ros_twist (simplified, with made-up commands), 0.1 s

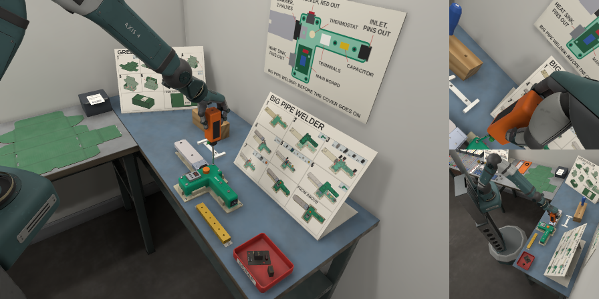R 510 -383 1031, 5 -3 -100, 74 -67 6, 36, tips 15 19 124, 20 70 125, 4 69 125. Base. Camera -263 -524 1520, 79 11 -61, 14 -99 1

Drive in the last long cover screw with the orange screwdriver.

twist: {linear: {x: 0.001, y: -0.002, z: 0.008}, angular: {x: 0.00, y: 0.00, z: 0.00}}
gripper: {position: 0.020}
thumb: {thumb_x: 0.000, thumb_y: 0.000, thumb_z: 0.000}
index: {index_x: 0.000, index_y: 0.000, index_z: 0.000}
middle: {middle_x: 0.000, middle_y: 0.000, middle_z: 0.000}
cmd_vel: {linear: {x: 0.000, y: 0.000}, angular: {z: 0.00}}
